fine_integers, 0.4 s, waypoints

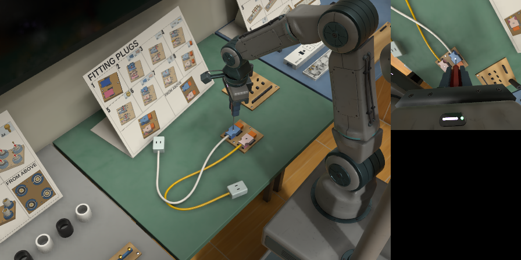R 450 -13 882, 0 0 -100, 82 -57 0, 20. Base. Camera -127 784 1932, 44 -48 -76, -75 -66 -2
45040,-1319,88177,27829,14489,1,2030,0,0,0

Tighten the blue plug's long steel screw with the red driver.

44919,-1263,87845,23825,20436,-4,1445,-1,2,2
